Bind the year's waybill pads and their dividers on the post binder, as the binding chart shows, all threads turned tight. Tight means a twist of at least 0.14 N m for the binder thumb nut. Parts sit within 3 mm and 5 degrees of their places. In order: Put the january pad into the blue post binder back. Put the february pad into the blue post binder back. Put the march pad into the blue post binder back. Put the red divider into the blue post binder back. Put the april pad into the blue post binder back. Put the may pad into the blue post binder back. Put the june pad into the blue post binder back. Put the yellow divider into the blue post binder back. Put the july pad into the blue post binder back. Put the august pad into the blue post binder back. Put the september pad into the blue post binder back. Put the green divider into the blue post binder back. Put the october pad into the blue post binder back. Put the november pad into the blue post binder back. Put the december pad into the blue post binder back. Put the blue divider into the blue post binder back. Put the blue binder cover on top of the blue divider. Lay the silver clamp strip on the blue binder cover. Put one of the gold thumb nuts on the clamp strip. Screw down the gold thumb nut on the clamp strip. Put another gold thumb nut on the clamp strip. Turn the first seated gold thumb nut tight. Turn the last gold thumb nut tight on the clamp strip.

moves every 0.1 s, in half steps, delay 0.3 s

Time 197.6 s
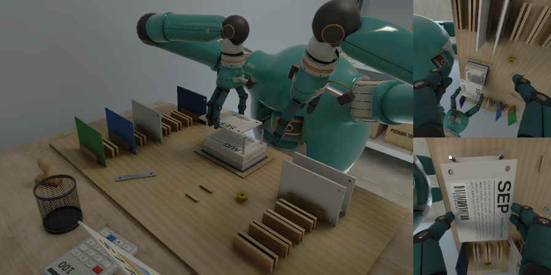C529 R521598460500600498429499429099t500441646i512558647m488558647e463548506 L552576410493592539438527426114t500566646i512435646m488435647e624551375

hold
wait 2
R515502485
R528504472500502502500
R521506479
R508508493
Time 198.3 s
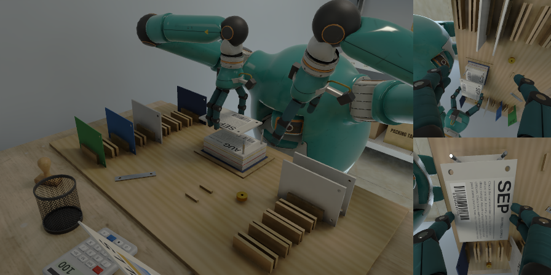C529 R521598460499600499429499429099t500441646i512558647m488558647e464548504 L552576410493592539438527426116t500567646i512434646m488434646e624551375

R500508500498500498500
R500508502e498500504
Re500496504
R498502500
R498502500
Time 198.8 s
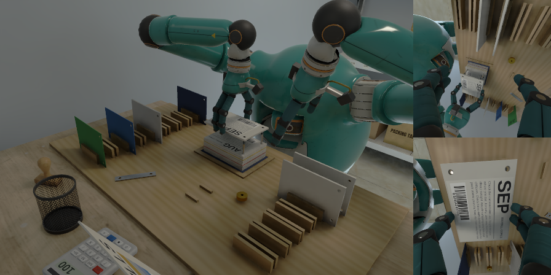C529 R525600456499600499429498430099t500441646i512558647m488558647e465548501 L552576410493592539438527426116t500567646i512434646m488434646e624551375

R500502498
hold
R502502500
hold
hold
